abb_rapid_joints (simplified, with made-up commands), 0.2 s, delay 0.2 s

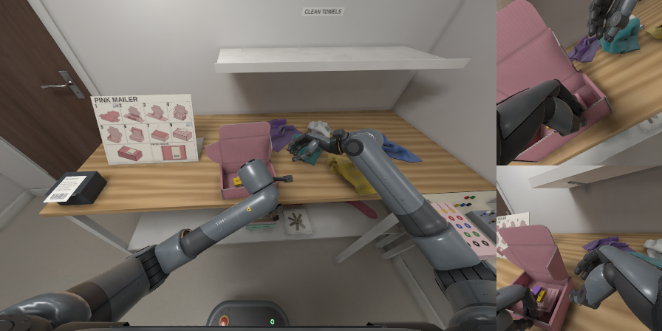R joints 18 49 -10 113 75 -59 39, 590 -169 153, -8 71 -70, 99 12 1, 32, tips 17 23 124, 26 71 124, 6 71 124, -15 71 121. L joints 27 12 -51 110 -2 -93 68, 513 -52 57, 2 -14 -99, -100 -8 -1, 0, tips 17 -38 123, 24 -52 125, 6 -53 124, -13 -51 121. Torso joints 607. Base. Head 0 46. Camera 129 0 564, 70 0 -72, 0 -100 0
T_ROB_R: MoveAbsJ [17.7,49.0,-10.5,113.0,74.6,-58.7,39.1], v10, fine, tool0;
T_ROB_R: g_MoveTo 31.6;
T_ROB_R: Set_thumb [16.9,23.1,123.6];
T_ROB_R: Set_index [25.7,70.9,124.3];
T_ROB_R: Set_middle [5.6,71.4,124.4];
T_ROB_R: Set_ring [-14.7,71.0,120.8];
T_ROB_L: MoveAbsJ [27.4,11.8,-51.1,109.5,-1.9,-92.7,68.1], v10, fine, tool0;
T_ROB_L: g_MoveTo 0.0;
T_ROB_L: Set_thumb [16.9,-38.4,123.1];
T_ROB_L: Set_index [23.9,-51.9,125.1];
T_ROB_L: Set_middle [5.6,-52.6,124.1];
T_ROB_L: Set_ring [-12.9,-51.1,121.4];
Set_torso [607.4];
Set_base [0.0,0.0,0.0];
Set_head [0.0,45.9];

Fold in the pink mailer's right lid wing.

T_ROB_R: MoveAbsJ [18.1,48.9,-10.7,112.5,74.9,-59.0,38.8], v10, fine, tool0;
T_ROB_R: g_MoveTo 32.2;
T_ROB_R: Set_thumb [17.0,22.6,123.7];
T_ROB_R: Set_index [25.7,71.2,124.3];
T_ROB_R: Set_middle [5.6,71.6,124.5];
T_ROB_R: Set_ring [-14.7,71.2,121.2];
T_ROB_L: MoveAbsJ [27.5,11.9,-50.8,109.0,-1.1,-92.2,67.5], v10, fine, tool0;
T_ROB_L: Set_thumb [17.4,-40.3,122.6];
T_ROB_L: Set_index [23.9,-51.0,124.7];
Set_head [-0.1,45.9];
